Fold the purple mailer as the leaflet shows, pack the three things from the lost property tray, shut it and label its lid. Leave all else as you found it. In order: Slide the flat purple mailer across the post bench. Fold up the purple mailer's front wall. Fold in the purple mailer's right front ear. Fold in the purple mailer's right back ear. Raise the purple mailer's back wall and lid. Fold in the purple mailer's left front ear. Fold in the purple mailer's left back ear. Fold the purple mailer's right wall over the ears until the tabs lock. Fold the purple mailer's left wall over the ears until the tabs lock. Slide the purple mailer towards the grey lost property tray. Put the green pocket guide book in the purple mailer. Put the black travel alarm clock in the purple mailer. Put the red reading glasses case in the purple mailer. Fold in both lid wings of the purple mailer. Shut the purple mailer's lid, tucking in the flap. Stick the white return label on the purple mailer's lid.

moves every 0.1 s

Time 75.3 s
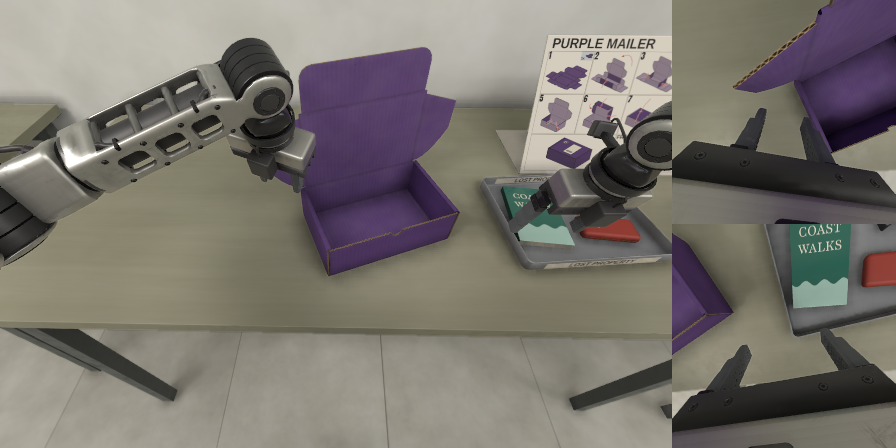C550 R590603333496598521600504500102e625534261 L477592352497595532592515465044e418556301 E500550

R539510462494510500500 L486496502498518504500
R538509462495510500508 L487496501497518504496
R538510462495509500500 L487495501497518504500
R539510462494509500500 L487495501498518504495
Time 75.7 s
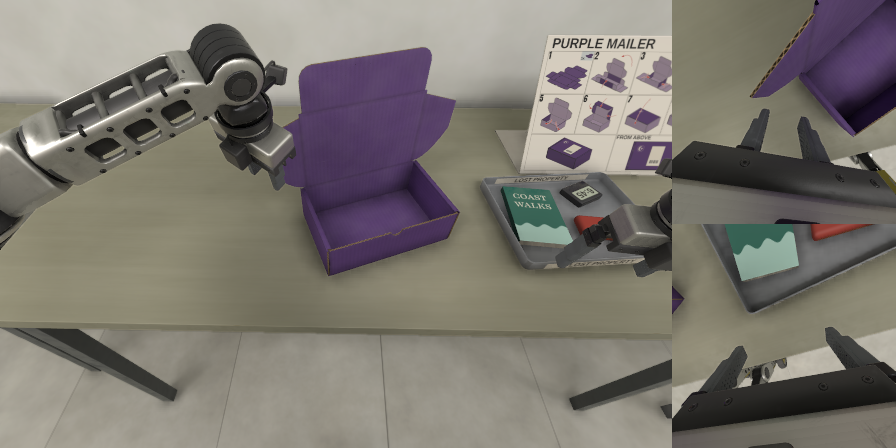C550 R607608316498599514599504486110e629533244 L471589353499596529578519440035e413553300 E500550

R539509462494510500500 L487496502498518504500
R539509463495510500500 L487496502498518504494
R538509463495509500500e500496471 L487496501497518505500
R539509462495509500500e499498472 L486496501497518505500
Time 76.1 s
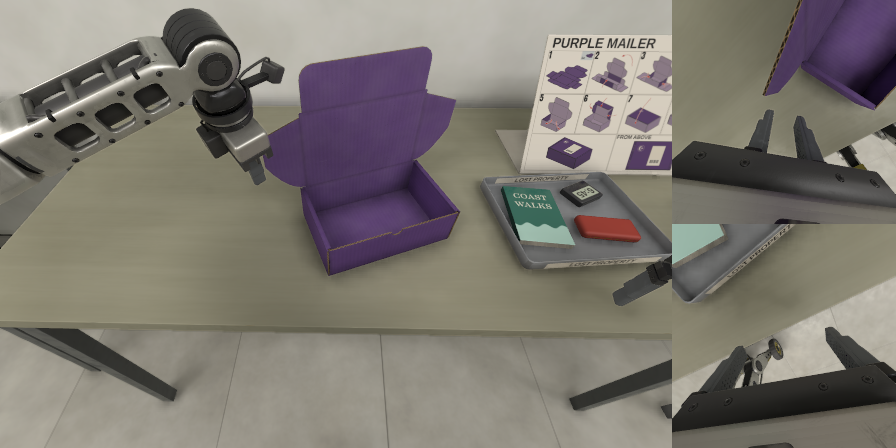C550 R624611299499600506596502471110e630530230 L466587353500597525558521421030e409549299 E500550

R539509462494509500500e498498474 L487496501498518504500e491491497
R536508465495509499500 L487495501498518504500
R521505478497506499500 L487495501497518504500
R507502492 L486496502497518504500
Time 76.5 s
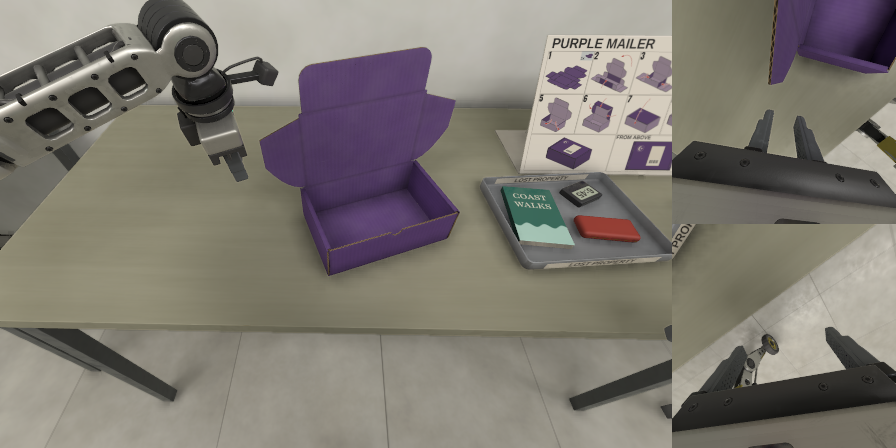C550 R636614287500600500592500461110e629529222 L460585354501598522533520408030e405547297 E500550

L486496502498518504500
L486496501498518504500
L486495501498518504500
L487496501498517504500
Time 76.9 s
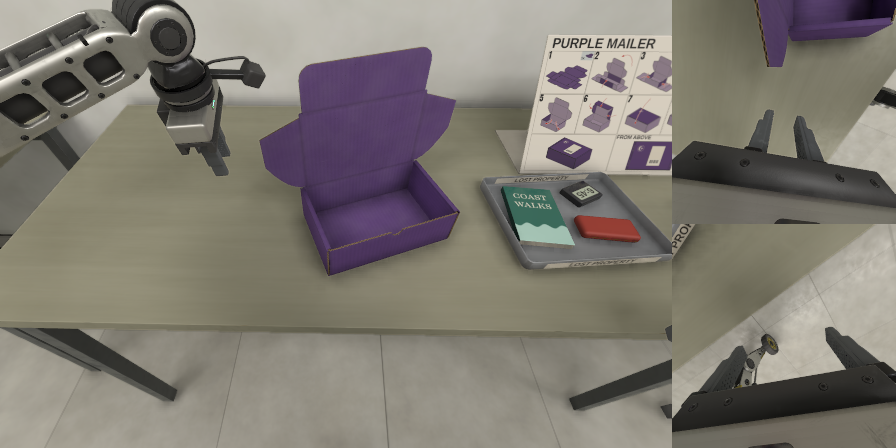C550 R636614287500600500592500461110e629529221 L454583355501598518505518402030e402544296 E500550

L493498501498511503500
hold
L500500500
hold
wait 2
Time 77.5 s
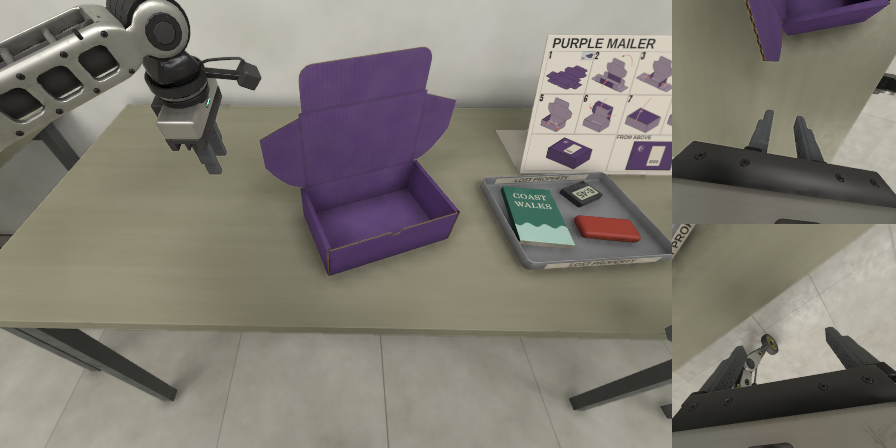C550 R636614287500600500592500461110e629529222 L453583355500599517499517401030e402543296 E500550

hold
L500499499
R501499499
hold
R500500500
hold
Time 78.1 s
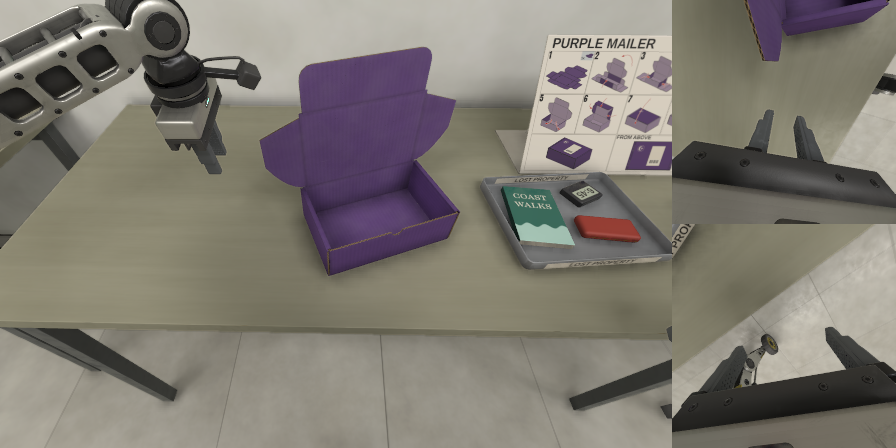C550 R636614287500600500592500461110e629529221 L453583355500599517499517401030e402543296 E500550

B504500503
B514500512
B529501525
L499502502 B542501536
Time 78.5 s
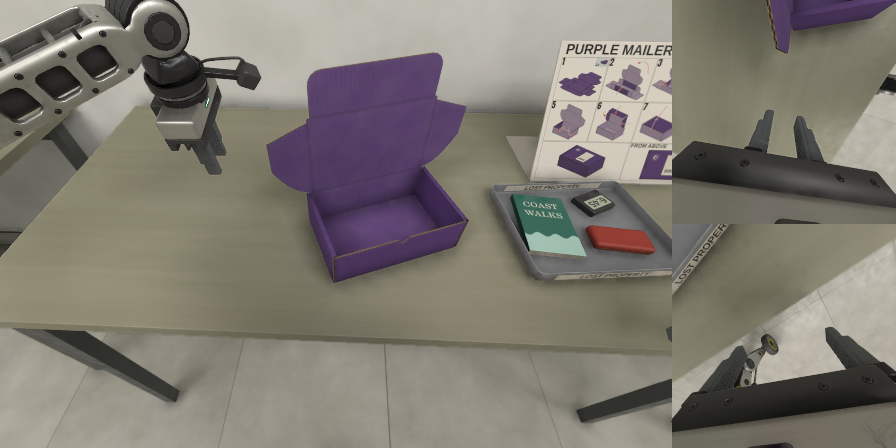C549 R636614287500600501592500461110e629529222 L453582355500598517499517402030e402543297 E500550

R499500503 L498502502 B552502544
B557502548
R500500501 B557503549
B553502545
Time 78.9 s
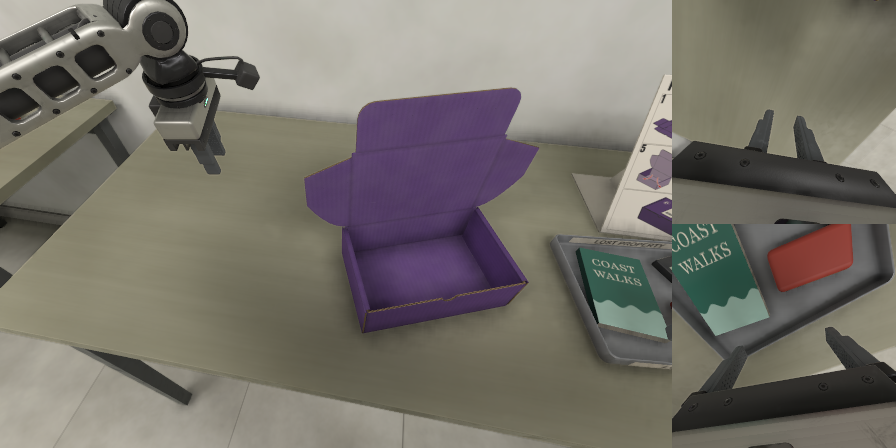C550 R636614287500600500592500461110e629529221 L452583354500599517499517401030e401543295 E500550

B544502538
B532501527
B517501515
R500499497 L501499499
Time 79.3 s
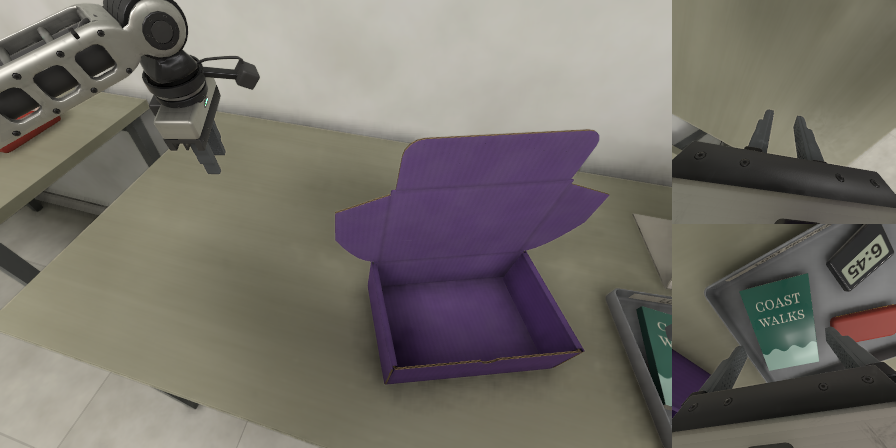C550 R636614287501600500592499461110e629529221 L452583354500599517499517401030e402543295 E500550

hold
hold
hold
R500501501
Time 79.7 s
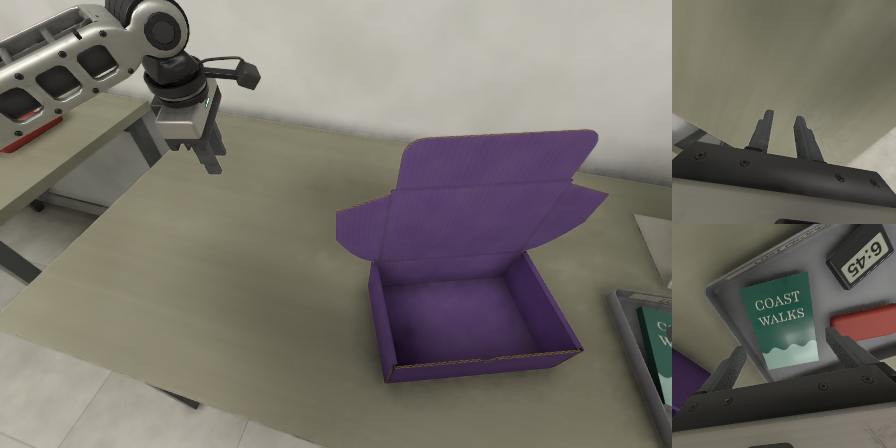C550 R636614287500600500592500461110e629529221 L453583355500599517499517401030e402543296 E500550

hold
hold
hold
R499515500498500496500
R499529499497500492500
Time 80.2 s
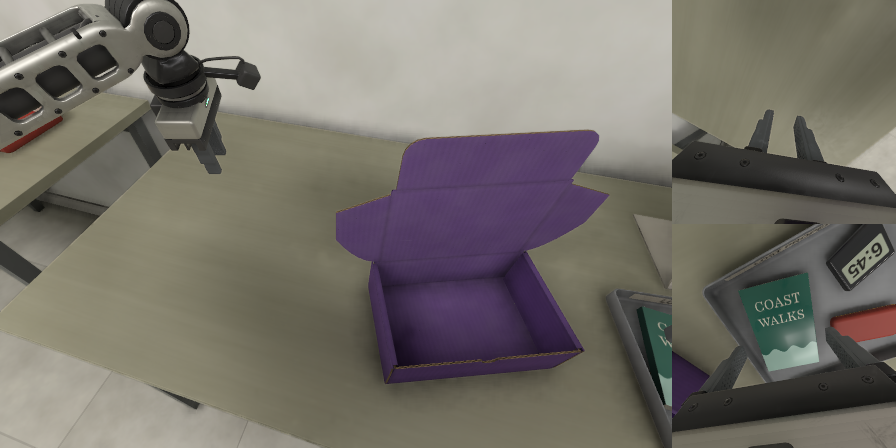C550 R636616287503600499592497461110e629529223 L453583355500599517499517401030e402543296 E500550

R499529499497500494500
R500520499
R503510499
R505505498501500501500
